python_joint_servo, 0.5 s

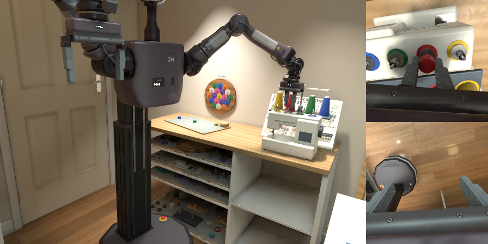R joints -2 143 5 96 -84 53 103, 399 -433 1201, 0 0 -100, 0 -100 0, 110. L joints -31 143 -30 78 -18 55 -155, 432 626 1018, 0 0 -100, -100 7 0, 25. Torso joints 716. Base. Camera 959 -711 1251, -68 69 -25, 71 71 3
right.servo_j([-0.031, 2.501, 0.090, 1.680, -1.461, 0.926, 1.796])
right.gripper.move(0.110)
left.servo_j([-0.541, 2.501, -0.532, 1.356, -0.320, 0.962, -2.700])
left.gripper.move(0.025)
torso.move(0.716)
base.move(0.000, 0.000, 0.000)

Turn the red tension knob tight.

left.servo_j([-0.542, 2.501, -0.532, 1.355, -0.320, 0.963, -2.699])
left.gripper.move(0.040)
